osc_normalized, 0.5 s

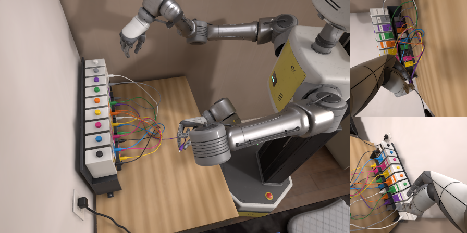R 739 -70 387, 19 -19 -96, 71 71 0, 12, tips 15 31 134, 16 71 136, 7 47 80, -11 43 71. L 515 199 128, 32 79 -53, -92 40 4, 1, tips 17 -38 134, 18 -62 136, 7 -48 68, -11 -46 61. Base. Camera 568 691 966, -2 -61 -79, -100 -3 4

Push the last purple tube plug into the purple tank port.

[0.000, -0.005, -0.001, 0.000, 0.000, 0.000, 0.77, 0.000, 0.000, 0.000, 0.000, 0.000, 0.000, 0.000, 0.000, 0.000, 0.000, 0.000, 0.000, 0.021, -0.691, 0.137, 0.029, 0.033, -0.420, 1.00, 0.000, 0.069, 0.032, -0.012, -0.069, 0.041, 0.000, 0.000, 0.000, 0.000, 0.000, 0.000, 0.000, 0.000, 0.000]
